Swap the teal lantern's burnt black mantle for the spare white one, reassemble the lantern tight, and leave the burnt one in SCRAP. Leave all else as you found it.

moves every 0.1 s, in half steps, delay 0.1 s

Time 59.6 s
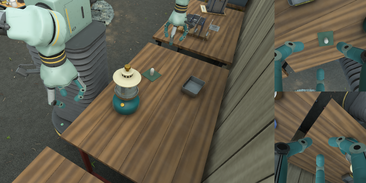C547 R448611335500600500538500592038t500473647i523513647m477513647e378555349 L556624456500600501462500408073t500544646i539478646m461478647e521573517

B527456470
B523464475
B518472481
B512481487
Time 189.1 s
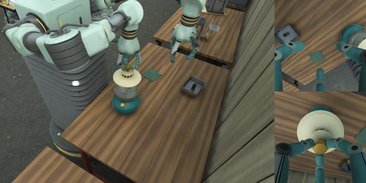C547 R496628409500600500563500577029t500478646i520511646m480510646e456570352 L552614415500600500436500423072t500544647i538478646m462478646e521565478

R498498501500348500500t500499500i501501500
R498498501500344500500t500499500 L496498501
R496496501500344500500t500499500
R498496501500344500500t500499500i501500500
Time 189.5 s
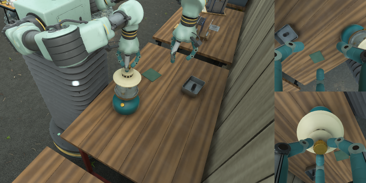C547 R496628409500600500486500599033t500476646i521512646m479512646e455566352 L552614415500600500437500423072t500544647i538478646m462478646e521565478

R496498501500342500500
R499498503500342500500
R498498501500342500500
R498498501500342500500
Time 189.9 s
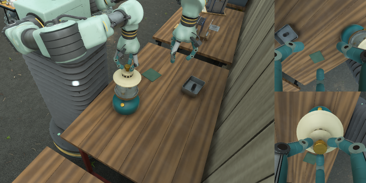C547 R496628409500600499419500559034t500475646i522512646m478512646e455564353 L552614415500600500436500423072t500544647i538478646m462478646e521565478

R498498501500342500500
R498498501500342500500
R496498501500342500500
R498496501500342500500
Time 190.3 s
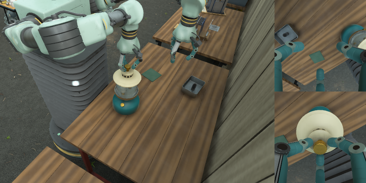C547 R496628409500600499400500492034t500475646i522512646m478512646e454562354 L552614415500600500436500423072t500544647i538478646m462478646e521565478

R496496501501342502500
R498498501501342502500
R498498501501342502500
R498498501502342499500
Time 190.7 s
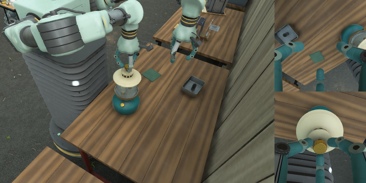C547 R496628409500600499437499423034t500475646i522512646m478512646e454561354 L552614415500600500436500423072t500544647i538478646m462478646e521565478

R498496501502342499500
R496498501500342500500
R498498501500342500500
R498498501500342500500
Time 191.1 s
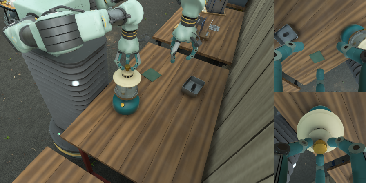C547 R496628409500600500512500401034t500475646i522512646m478512646e453560354 L552614415500600500436500423072t500544647i538478646m462478646e521565478

R498498501500342500500
R498498501500342500500
R496498501500342500500
R496498501500342500500
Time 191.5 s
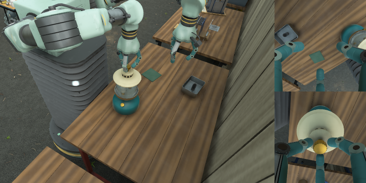C547 R496628409500600500586500449034t500475646i522512646m478512646e453558355 L552614415500600500436500423072t500544647i538478646m462478646e521565478

R496496501500350500500
R498496501500388500500
R498496501500432500500
R498498501
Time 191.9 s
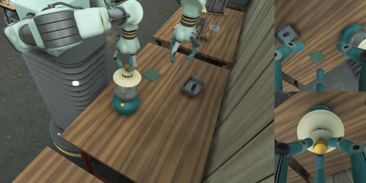C547 R496628409500600500598500518034t500475646i522512646m478512646e453558355 L552614415500600500436500423072t500544647i538478646m462478646e521565478

hold
hold
hold
R498498501500502500500t500503500i497498500m503498500
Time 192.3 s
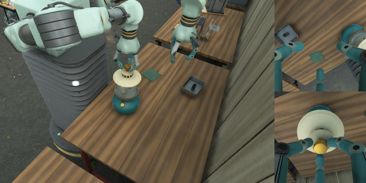C547 R496628409500600500597500526034t500475646i522512646m478512646e453558355 L552614415500600500436500423072t500544647i538478646m462478646e521565478

R498498501500506500500t500504500i496498500m504498500
R498498501500514500500t500504500i496498500m504498500
R496498501500526500500t500504500i496498500m504498500
R497498503500556500500t500504500i496498500m504498500
R499498503500588500500t500499500i499500500m501500500
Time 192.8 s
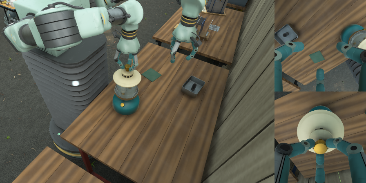C547 R496628409500600500598500520025t500480646i518510647m482510647e453558355 L552614415500600500436500423072t500544647i538478646m462478646e521565478

R498498501500618500500t500504498i493497497m506496497
R498498501500636500500t500509496i487494493m512491493
R498498501500646500500i488494494m511491494
R496496501500650500500
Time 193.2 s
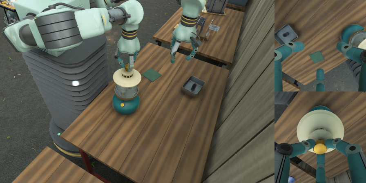C547 R496628409500600500596500471022t500480646i517509646m484511646e453558355 L552614415500600500436500423072t500544647i538478646m462478646e521565478

R496496501500650500500i490495495
R496496501499650498500m510491494
R496496501499650498500
R496496501499652498500
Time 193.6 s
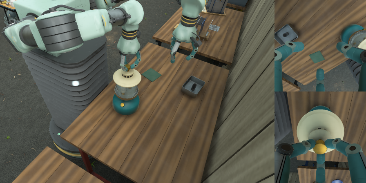C547 R496628409500600500541500409022t500481646i516509646m484510646e453560354 L552614415500600500436500423072t500544647i538478646m462478646e521565478

R498496501500652500500
R498496501500648500500
R498496501500630500500
R498496501500610500500
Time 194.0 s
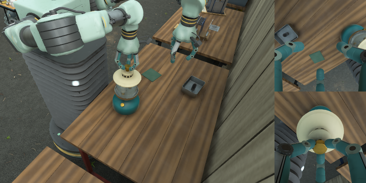C547 R496628409500600500466500406022t500481646i516509646m484510646e454561354 L552614415500600500436500423072t500544647i538478646m462478646e521565478

R498496501500592500500
R498496501500584500500m509490494
R498496501500580500500
R499496503498580501500
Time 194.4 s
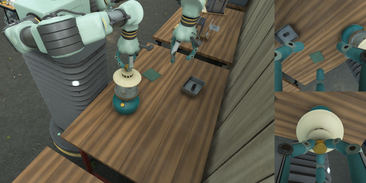C547 R496628409500600500425500434022t500481646i516509646m484510646e454562353 L552614415500600500436500423072t500544647i538478646m462478646e521565478

R499496503498578501500
R499496503498578501500t500509496i489495495m510490494
R498496501499578498500t500510495i487495494m511489493
R498496501499578498500t500512495i484494493m512488492
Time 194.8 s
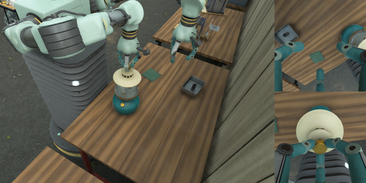C547 R496628409499600500405499468022t500481646i517508646m484510646e455563354 L552614415500600500436500423072t500544647i538478646m462478646e521565478

R498496501499578498500t500512495i483494492m513487492
R498496501500576500500i483495492m513486491
R498498501500564500500
R498498501500550500500t500510496i486496494m511488493
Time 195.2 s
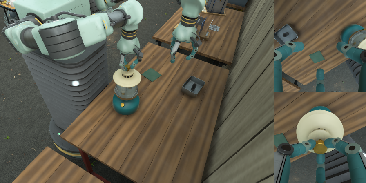C547 R496628409500600500400500507021t500481646i517508646m484510646e455564353 L552614415500600500436500423072t500544647i538478646m462478646e521565478

R498496501500536500500t500508496i489498495m508489494
R498496501500530500500i488497494m509489494
R498498501500526500500t500510496i486496494m511488493
R499498503500528500500t500511495i485495493m513487492
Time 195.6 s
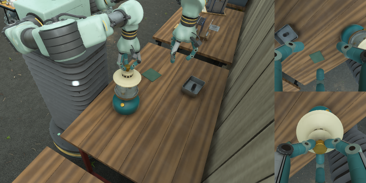C547 R496628409500600500403500525022t500481646i516509646m483509646e455564353 L552614415500600500436500423072t500544647i538478646m462478646e521565478

R499496503500540500500t500512495i484495492m514487491
R499496503500554500500
R498496501500554500500
R498496501500546500500
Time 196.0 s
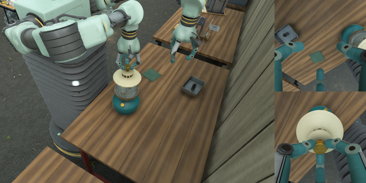C547 R496628409500600500411500546021t500481646i516509646m484510646e455565353 L552614415500600500436500423072t500544647i538478646m462478646e521565478

R496496501500536500500
R497496503500530500500
R498496501498528501500
R498496501498526501500
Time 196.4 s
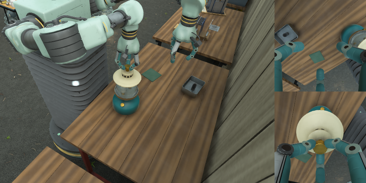C547 R496628409500600500421500561021t500481646i516509646m484510646e455565352 L552614415500600500436500423072t500544647i538478646m462478646e521565478

R498496501498526501500
R498496501500526500500
R498496501500526500500i483496492m513485491
R498496501500526500500
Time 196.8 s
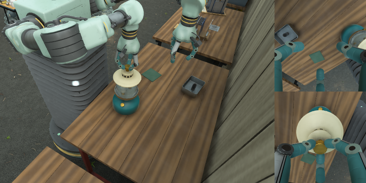C547 R496628409499600500431500572021t500481646i516508646m484510646e455565353 L552614415500600500436500423072t500544647i538478646m462478646e521565478

R498498501500498500500
hold
hold
hold
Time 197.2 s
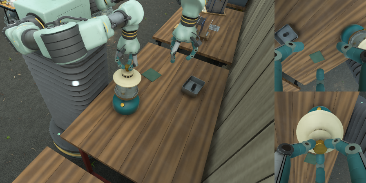C547 R496628409499600500433500574021t500481646i516509646m484509646e455566353 L552614415500600500436500423072t500544647i538478646m462478646e521565478

hold
Rt500510496i487496494m512489493
R498496501500498500500t500504498i494498497m505495497
R498496501500500500500t500499500i501500500m499500500
R498492501t500498500i501501500m498501500
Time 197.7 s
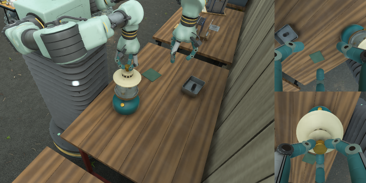C547 R496628409499600500431500572022t500481646i516509646m483510646e455565353 L552614415500600500436500423072t500544647i538478646m462478646e521565478

R496472501500502500500t500497500i502502500m498501500
R492448501t500496500i503502500m497501500
R470420501t500490500i509505500m492505500
R445404503499500498500t500483500i516509500m485509500
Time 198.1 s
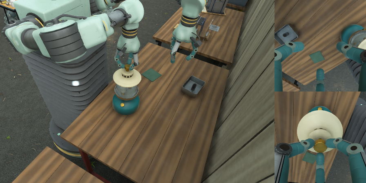C547 R496626409499600500431500573028t500478646i519511646m480511646e455564353 L552614415500600500436500423072t500544647i538478646m462478646e521565478

R411406503t500477500i521512500m480512500
R385418503t500478500i520512500m480511500
R367432502t500486500
R364442500m493504500
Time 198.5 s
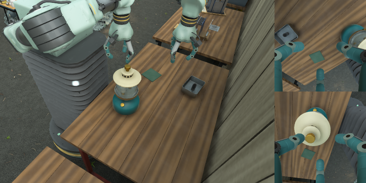C547 R484611409501600500431501573081t500451647i542524647m458524647e445554350 L552614415500600500436500423072t500544647i538478646m462478646e521565478

R379454499
R401464501
R434476503
hold
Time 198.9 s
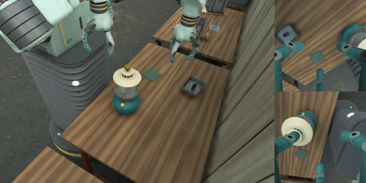C547 R468605409501600500431501573089t500447647i546527647m454526647e438551346 L552614415500600500436500423072t500544647i538478646m462478646e521565478

hold
hold
hold
R498498501
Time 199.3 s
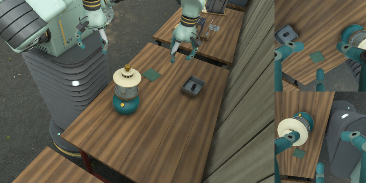C547 R464603409500600500431500573089t500447646i546527647m454526647e436550346 L552614415500600500436500423072t500544647i538478646m462478646e521565478

hold
hold
hold
hold
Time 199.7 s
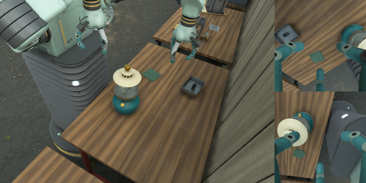C547 R464603409500600500431500573089t500447647i546527647m454526647e436550345 L552614415500600500436500423072t500544647i538478646m462478646e521565478

hold
hold
hold
hold
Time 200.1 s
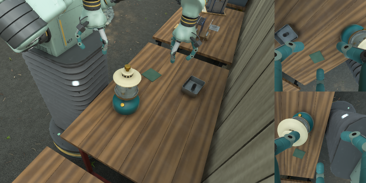C547 R464603409500600500431500573089t500447646i546527647m454526647e436550345 L552614415500600500436500423072t500544647i538478646m462478646e521565478

done
